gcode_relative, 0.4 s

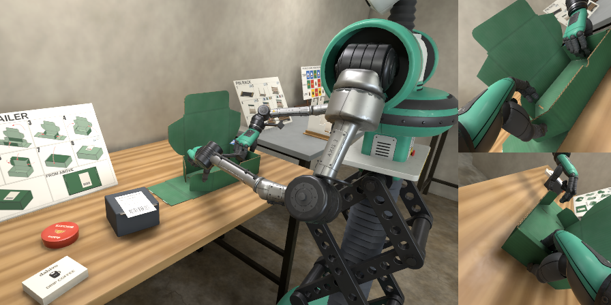R 485 -89 809, 1 6 -100, 6 100 6, 3, tips 16 39 124, 19 57 125, 3 56 124, -13 55 121, -28 54 109. L 489 180 855, 32 -28 -90, -70 57 -43, 51, tips 15 -13 124, 24 -79 125, 7 -79 125, -10 -40 66, -22 -39 59. Base. Camera -142 920 1308, 54 -76 -36, -80 -60 6

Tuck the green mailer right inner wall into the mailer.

T1 G91 G1 X0.0 Y0.0 Z0.0 A0.0 B0.0 C0.0 S0.0
T2 G91 G1 X3.6 Y-44.7 Z0.7 A0.2 B0.1 C-16.2 S49.4
T2 M100 (thumb) -0.6 -1.0 0.0
